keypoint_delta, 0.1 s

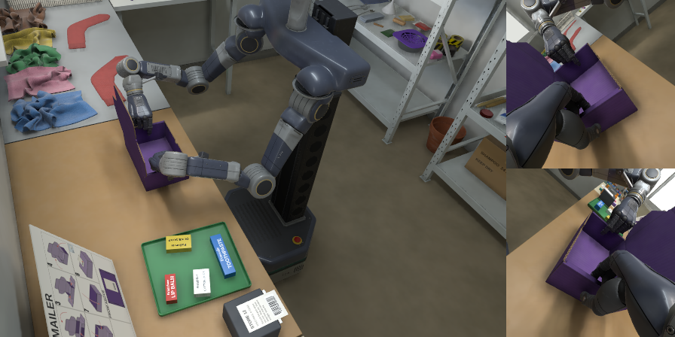R -295 1033 1155, 5 99 -13, 44 -14 -89, 5, tips 16 33 124, 16 61 125, 6 46 62, -10 43 56, -22 41 51. L -190 1034 943, -6 99 12, 45 14 -88, 7, tips 17 -32 123, 16 -60 124, 7 -47 62, -10 -43 56, -22 -42 51. Base. Camera 1087, 7 72 69, 100 -10 0

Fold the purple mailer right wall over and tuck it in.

R500501500493502514507497486t499488500i499511500m500498508r500498506l500498505 L500500500513505474486496527t499522502i499477502m500503507r500503505l500502505 B500500500
